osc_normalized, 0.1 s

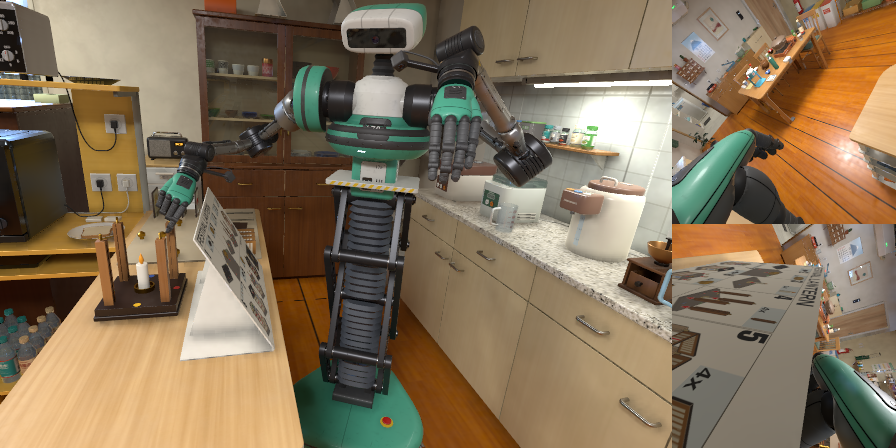R 362 -480 1024, 21 -38 -90, 89 45 2, 17, tips 15 24 125, 15 68 126, 7 44 64, -10 42 57, -22 41 52. L 535 167 1268, 0 0 -100, -100 0 0, 96, tips 15 12 123, 21 -106 124, 4 -106 125, -13 -107 122, -28 -104 102. Base. Camera 1182 142 1367, -93 -20 -32, -23 97 6

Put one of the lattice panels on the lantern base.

[0.000, 0.000, 0.000, 0.000, 0.000, 0.000, 0.62, 0.000, 0.000, 0.000, 0.000, 0.000, 0.000, 0.000, -0.002, 0.011, 0.001, -0.001, 0.025, -0.005, 0.001, -0.006, 0.000, 0.000, 0.000, 0.000, 0.000, 0.000, -1.00, 0.000, 0.000, 0.000, 0.000, 0.000, 0.000, 0.000, 0.000, 0.000, 0.000, 0.000, 0.000, 0.000, 0.000, 0.000, 0.000, 0.000, 0.000]
